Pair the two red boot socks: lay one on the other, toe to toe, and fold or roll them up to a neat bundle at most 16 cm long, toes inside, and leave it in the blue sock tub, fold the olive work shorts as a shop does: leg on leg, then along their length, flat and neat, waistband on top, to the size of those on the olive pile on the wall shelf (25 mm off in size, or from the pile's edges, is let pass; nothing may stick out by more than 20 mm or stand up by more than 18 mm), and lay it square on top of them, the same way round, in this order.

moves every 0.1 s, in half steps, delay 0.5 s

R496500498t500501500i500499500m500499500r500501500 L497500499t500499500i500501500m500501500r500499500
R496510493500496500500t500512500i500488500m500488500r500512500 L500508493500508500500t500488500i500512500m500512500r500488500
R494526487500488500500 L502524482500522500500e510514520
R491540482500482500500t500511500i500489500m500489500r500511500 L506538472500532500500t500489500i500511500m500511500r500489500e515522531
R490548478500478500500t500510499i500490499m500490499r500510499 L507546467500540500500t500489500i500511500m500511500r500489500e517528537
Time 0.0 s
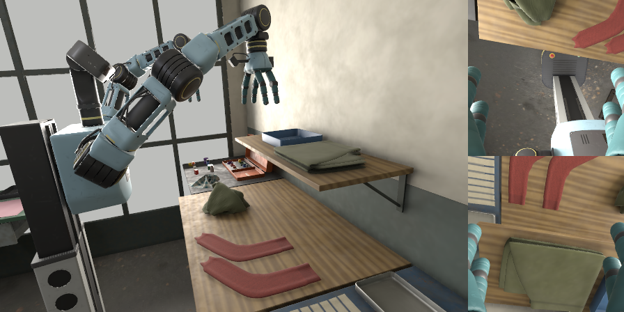C515 R519509445500600500457500590112t519434631i519566631m481566631r481434631e468490401 L452506524500600500543500410112t519566631i519434631m481434631r481566631e381478531

R489548476500478500500t500511500i500490500m500490500r500510500 L507548467500540500500t500489500i500511500m500511500r500489500e521530536
R489550476500478500500t500511500i500489500m500489500r500511500 L506548465500542500500t500489500i500511500m500511500r500489500e523532532
R489550479500478500500t500512500i500489500m500489500r500511500 L506546465499542498500t500489500i500511500m500511500r500489500e523528528
R489550479500478500500t500512500i500489500m500489500r500511500 L505546468499542498500t500489500i500511500m500511500r500489500
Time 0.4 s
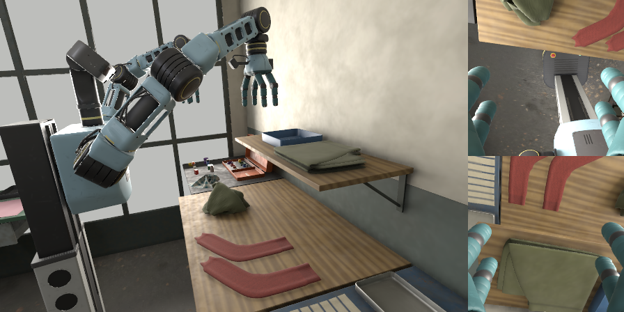C515 R519512444500600500454500589095t519445631i519556632m481556632r481444632e468490399 L453508522500600500537500407096t519555631i519444631m481444631r481556631e381479532

R489548479500478500500t500505500i500489500m500489500r500511500 L505548468500542500500t500499500i500506500m500506500r500494500
R490548478501478502500t500505500i500496500m500496500r500504500 L507548467500542500500t500494499i500510499m500510499r500490499
R490548478501478502500t500502500i500495500m500495500r500505500 L507548467500540500500t500497500i500505500m500505500r500495500
R490550478501478502500t500507499i500492499m500492499r500508499 L507548467497540499500t500496499i500505499m500505499r500495499
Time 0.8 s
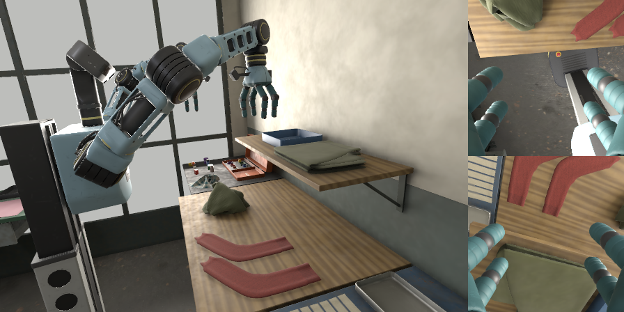C515 R518520440500600500443500582072t519457631i519545631m481545631r481455631e469491388 L455516517500600500515500401072t519543631i519455631m481455631r481545631e384483538

R490550478500478500500t500501500i500498500m500498500r500502500 L507548467498540501500t500487498i500518497m500518497r500482497
R489550479500478500500 L505548468498542501500t500499500i500501500m500501500r500499500
R489550479500478500500i500502500m500502500r500498500 L507546467500542500500i500498500m500498500r500502500
R489550479500478500500 L505546468499542498500i500492501m500492501r500508501e522510500
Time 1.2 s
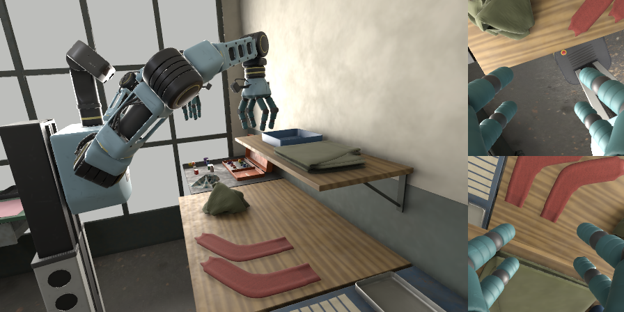C515 R516528437500600500433500575054t519465631i519535631m481535631r481465631e470493380 L456524512500600500491500400055t519536631i519465631m481465631r481535631e387486541

R490548478500478500500 L507548467499542498500
R490548478500478500500 L505548468499540498500
R489550479500478500500 L505548468500540500500
R490550480500478500500 L508546468500540500500
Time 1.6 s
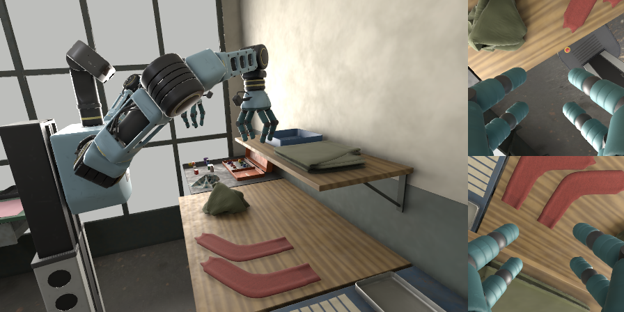C515 R515537434500600500425500566048t519468631i519532631m481532631r481468631e471497374 L458532506499600500468500405038t519529630i519474630m481474630r481526630e391489542

R490550480500478500500 L507548467500542500500
R490548478500478500500 L507548467499542498500
R494550480500478500500 L505548468499542498500
R499550484500478500500e501518487 L506548465500542500500e530514490
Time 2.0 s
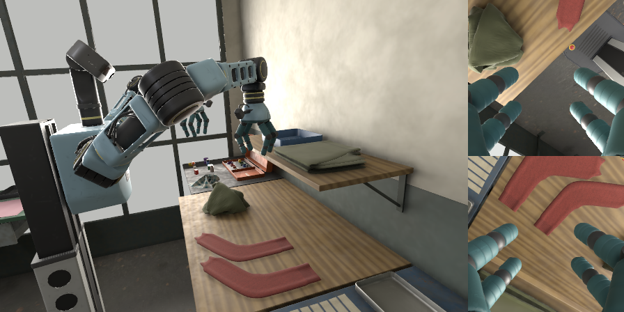C515 R514545430500600500417500556049t519467631i519533631m481533631r481467631e471500368 L459540501500600500447500416049t519533631i519468631m481468631r481532631e394490542

R506552487500478500500 L507550462500542500500e532514487
R507550488500480500500 L506554458500540500500e535516484
R510550489500480500500e512532492 L506558453500540500500e540520484
R510552489500480500500e515536493 L503558450498540501500e540522481
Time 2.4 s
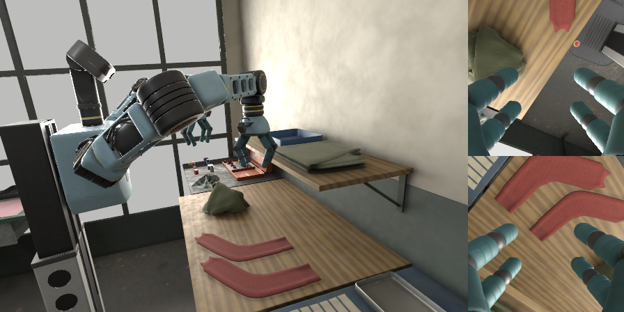C515 R513553427500600500410500545050t519467631i519533631m481533631r481467631e471504363 L461548495500600500428500430049t519533631i519467631m481467631r481533631e399493541

R510552489500480500500 L505558449497542499500e541522478
R510552489500480500500 L503558450497542499500
R508550490500480500500 L503558450499542498500
R508550490499480498500 L503558450499542498500
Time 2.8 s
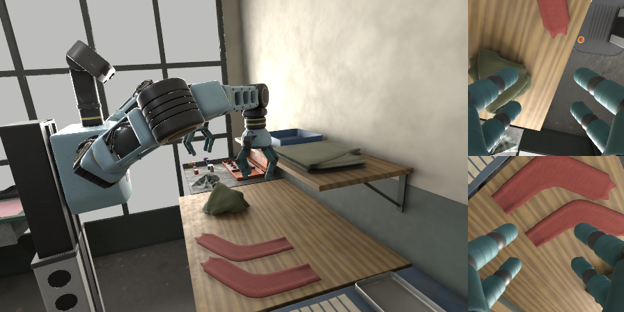C515 R514562424500600500406500533050t519467631i519533631m481533631r481467631e472508360 L462557489500600501414500449049t519533631i519467631m481467631r481533631e404496539

R510550489499480498500 L503558450499542498500
R510552489499480498500 L505558449499542498500
R510552489500480500500 L505558449500540500500
R510552489500480500500e508528497 L505558449500540500500
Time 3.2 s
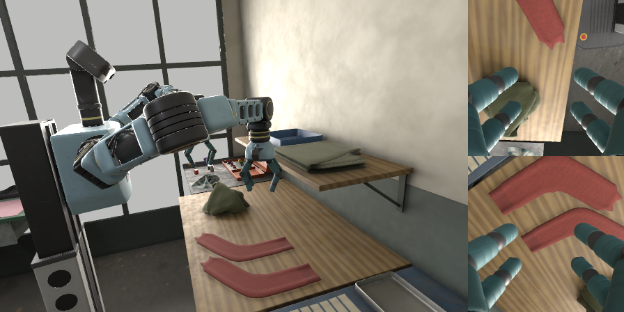C515 R516571422499600500403499522050t519467631i519533631m481533631r481467631e473513359 L464566481500600500404500471049t519533631i519467631m481467631r481533631e411499536

R510552489500480500500e508530497 L503558450500540500500
R510550489502480499500e508530497 L503558450499542498500
R510550489502480499500 L503558450499542498500
R510550489502480499500 L503558450499542498500
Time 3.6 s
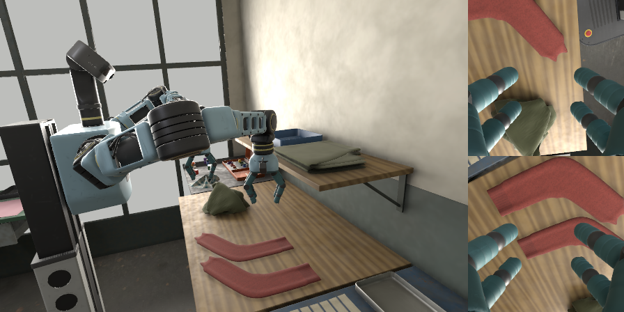C515 R518580420500600500401500511050t519467631i519533631m481533631r481467631e474516358 L465576472500600500400500494049t519533631i519467631m481467631r481533631e418504531

R508550490499480498500 L503558450499542498500e531536456
R508552490499480498500 L503558450497540499500e528536455
R509550492499480498500 L503558450497540499500
R510550489500480500500 L505558449499540498500
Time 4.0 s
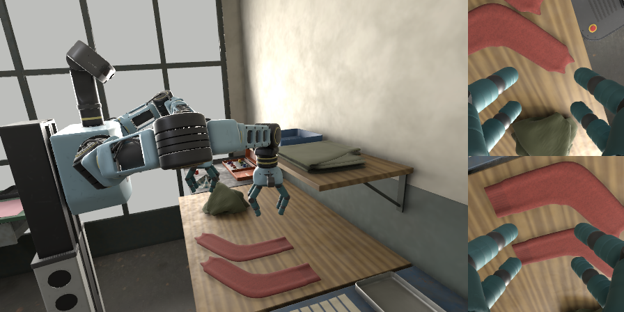C515 R520588419499600500400499499050t519467631i519533631m481533631r481467631e476521358 L466586464500600501402500518049t519533631i519467631m481467631r481533631e424509525

R510550489500480500500 L505558449500542500500
R510552489500480500500 L505558449500542500500
R506542491500484500500 L503546460499534498500
hold
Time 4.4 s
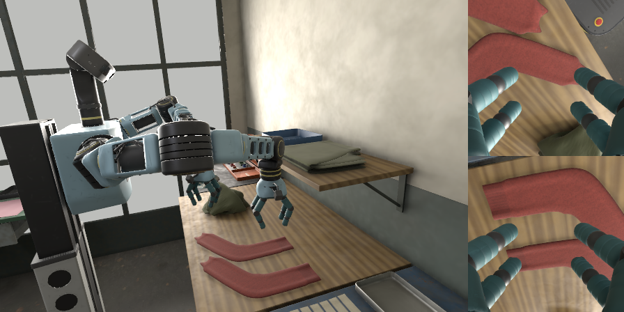C515 R522597417500600500401500488050t519467631i519533631m481533631r481467631e476524358 L467596455500600500408500540049t519533631i519467631m481467631r481533631e430515518

L499510491499508498500
R497500502501498497500
hold
hold
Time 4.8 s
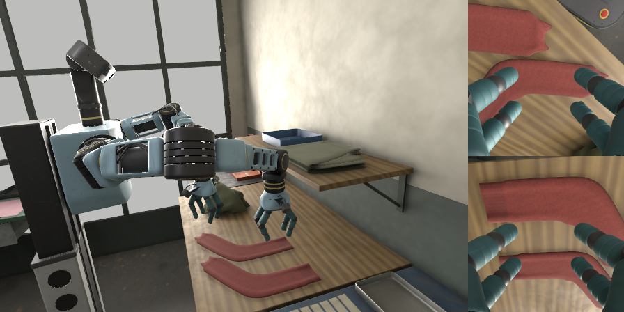C515 R524606415499600500403499476050t519467631i519533631m481533631r481467631e478527359 L469606447499600500421499561049t519533631i519467631m481467631r481533631e434522510

R497498499500500500500
hold
L497498502
R498498501 L495498503
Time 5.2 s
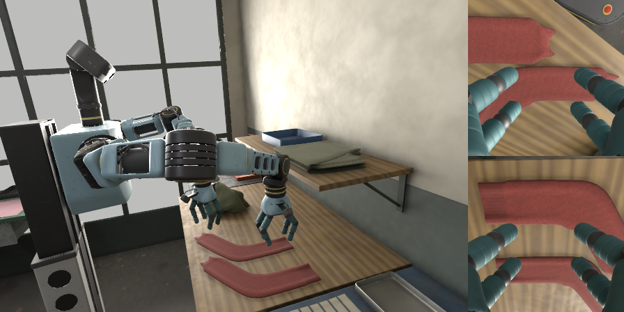C515 R525608415500600500404500473050t519467631i519533631m481533631r481467631e478528359 L469608445500600500424500565049t519533631i519467631m481467631r481533631e435525507

L495496503
hold
hold
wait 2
Le503534512
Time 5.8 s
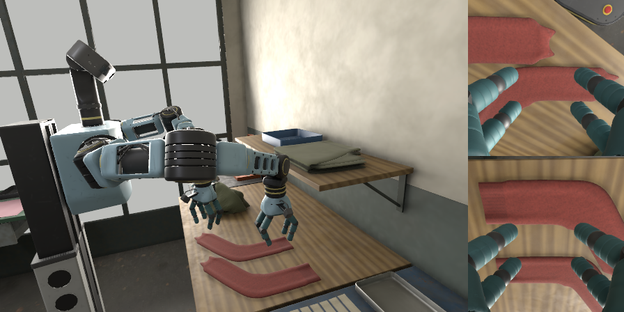C515 R525608414500600500404500473050t519467631i519533631m481533631r481467631e478528359 L469608445500600500424500565049t519533631i519467631m481467631r481533631e435525508

Le503568527
Re501502502 Le502598529
Le497608525
L498500501e491616515
R497500499 L497502499e486612504
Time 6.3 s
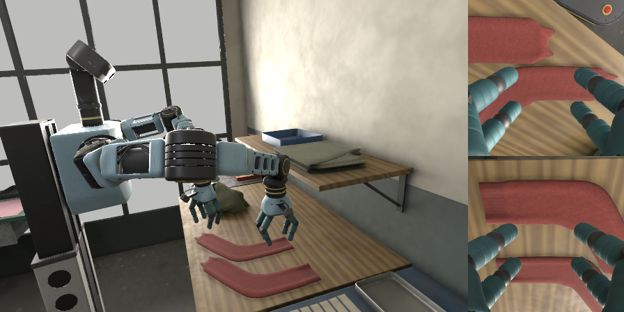C515 R525608414500600500404500473050t519467631i519533631m481533631r481467631e478528359 L469608445500600500424500565049t519533631i519467631m481467631r481533631e435525508

R502518499 L503518493e488588489
R509538499 L509538485
R516556499 L514554477
R519564500e515536523 L516560473501502497500
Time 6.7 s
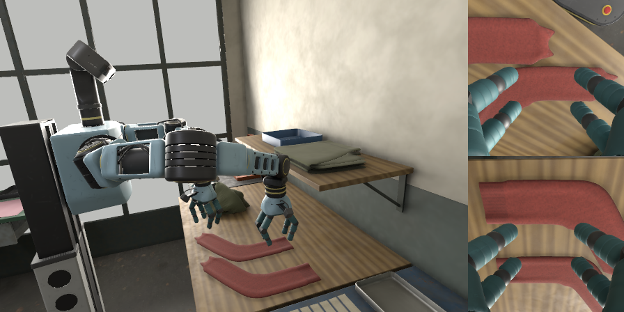C515 R525608415500600500404500473050t519467631i519533631m481533631r481467631e478528359 L469608445499600500424500565049t519533631i519467631m481467631r481533631e435537512

R519566500e514534525 L515560471
R519566500 L515562471
R523562502 L515560471
R529558505 L514560474
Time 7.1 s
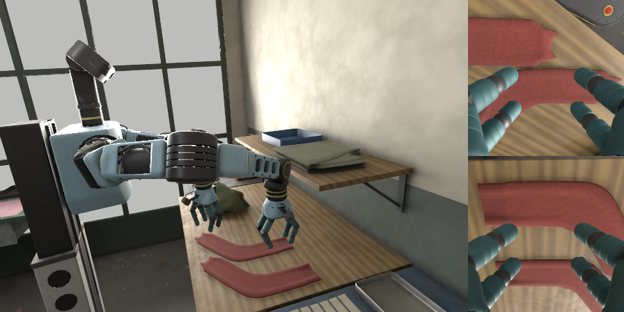C515 R526612414500600500404500473050t519467631i519533631m481533631r481467631e478529360 L470611443499600500424499565049t519533631i519467631m481467631r481533631e433553511

R534556509 L514562477
R538556511 L510564482
R533558510 L507564488
R524558508 L503548493
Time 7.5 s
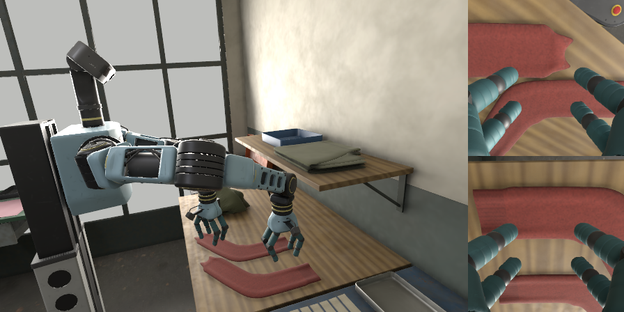C515 R529623414499600500404499473050t519467631i519533631m481533631r481467631e481534364 L473622439500600500425499566049t519533631i519467631m481467631r481533631e433558505

R510544505
hold
hold
L497498502
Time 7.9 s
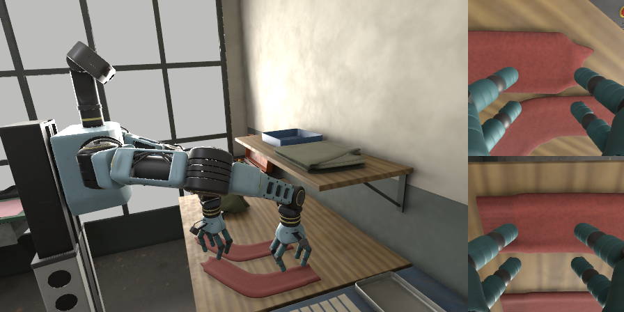C515 R535633415499600500404499473050t519467631i519533631m481533631r481467631e484540371 L475632435500600500425499566049t519533631i519467631m481467631r481533631e432562497

hold
R498498501
hold
R498500501 L498502501
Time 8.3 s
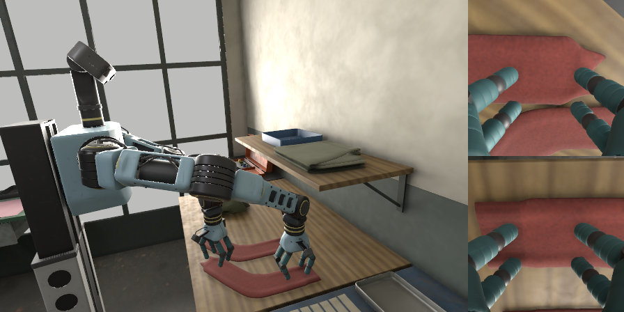C515 R538640416499600500404499473050t519467631i519533631m481533631r481467631e485546377 L476637434500600500425500566049t519533631i519467631m481467631r481533631e431564494

R497502499 L497504499
R497504499 L496506500
R497506499 L496504500
R497506502 L497504502
R497506502 L498504501
R497504502 L498506501
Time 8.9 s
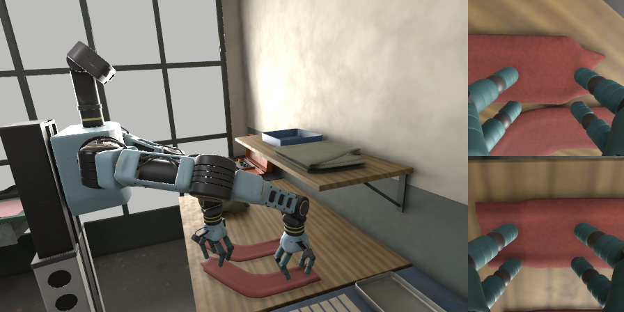C515 R538640416500600500404500473050t519467631i519533631m481533631r481467631e485546377 L476637434500600500425500566049t519533631i519467631m481467631r481533631e431565494

R497504499 L498506501
R497504499 L498506501
R497504499 L497504502498502501500
hold
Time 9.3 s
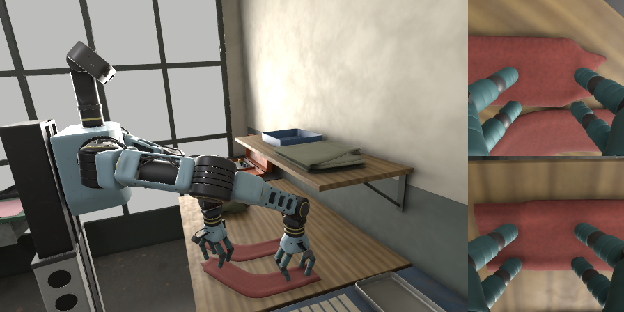C515 R538641416500600500404500473050t519467631i519533631m481533631r481467631e485546377 L476638434500600500425500566049t519533631i519467631m481467631r481533631e431565494

hold
hold
L497500499
R497500499 L499506498
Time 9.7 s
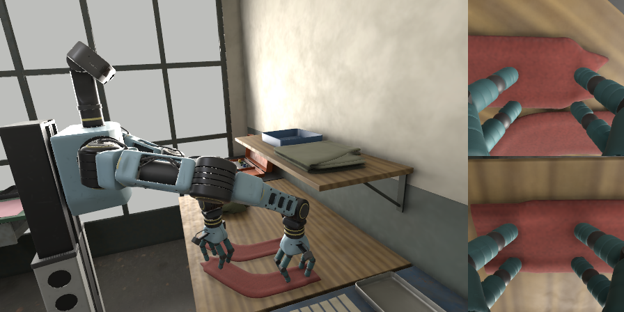C515 R538642416500600500404500473050t519467631i519533631m481533631r481467631e485547377 L476639434500600500425500566049t519533631i519467631m481467631r481533631e430565493

R497504499 L499512498502498499500
R498506501 L499518498
R498508501 L499520498
R497508502 L500516500
R496506500 L498512501499500498500
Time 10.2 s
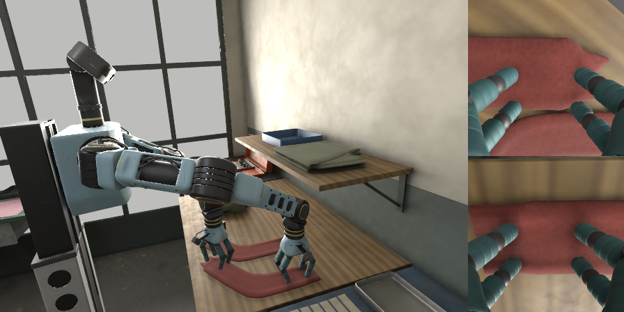C515 R538643416500600500404500473050t519467631i519533631m481533631r481467631e485547378 L476640434500600500425500567049t519533631i519467631m481467631r481533631e430566493

R497498499 L499498503500500500500
hold
hold
L497498499
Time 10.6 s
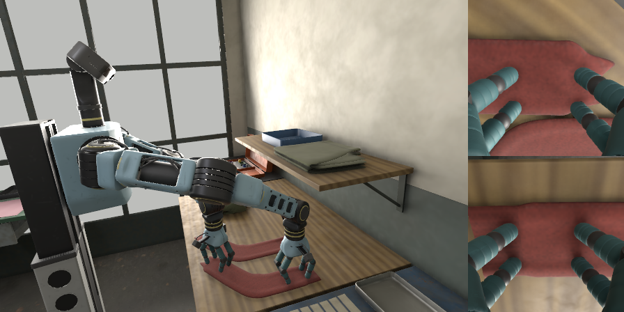C515 R538644416500600500404500473050t519467631i519533631m481533631r481467631e485548378 L476642434500600500425500566049t519533631i519467631m481467631r481533631e430567491

hold
R497498502 L496498500
R494498509 L493498504 B501499498
R491498520500498500500 L489498512500498500500 B502498494
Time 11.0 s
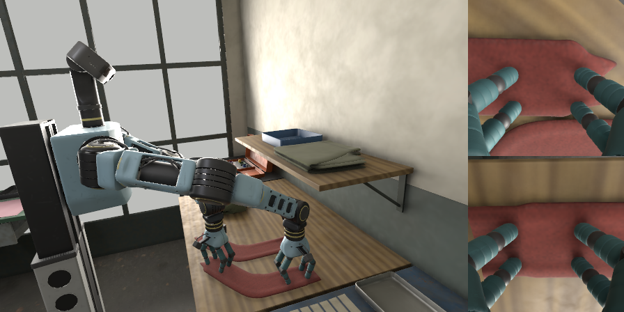C515 R538644416500600500404500473050t519467631i519533631m481533631r481467631e485548378 L476643434500600500425499566049t519533631i519467631m481467631r481533631e430567491

R489500531500496500500 L487498520500494500500 B504496490
R486500540500492500500 L482500528500492500500 B506494486
R482500550500492500500 L478500536500492500500 B507493483
R479498559500490500500 L474500541500492500500 B508492480
R477498567500490500500 L470498546500490500500 B509491478
